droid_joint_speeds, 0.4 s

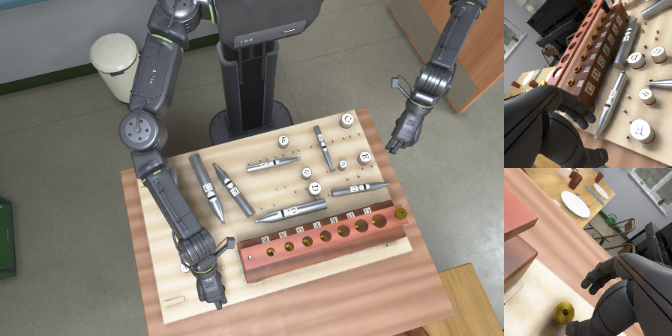R joints 70 36 -83 52 64 -42 25, 698 -304 73, 0 -1 -100, 100 0 0, 43, tips 13 11 105, 20 67 106, 5 67 105, -9 33 55, -18 33 50. L joints 104 79 -122 121 78 -36 8, 450 270 153, 0 0 -100, -79 61 0, 33, tips 13 -17 105, 20 -62 106, 5 -63 105, -8 -34 56, -18 -33 50. Torso joints 873. Base. Camera 753 -219 1133, -32 8 -94, 27 96 -1

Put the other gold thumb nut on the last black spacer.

[-0.11, -0.10, 0.03, -0.21, 0.06, 0.14, -0.13, 0.46, 0.000, 0.000, 0.000, 0.000, 0.000, 0.000, 0.000, 0.000, 0.000, 0.000, 0.000, 0.000, 0.000, 0.000, 0.000, 0.00, 0.00, 0.00, 0.00, 0.00, 0.00, 0.00, 0.59, 0.000, 0.000, 0.000, 0.000, 0.000, 0.000, 0.000, 0.000, 0.000, 0.000, 0.000, 0.000, 0.000, 0.000, 0.000, 0.000, 0.000, 0.000, 0.000]
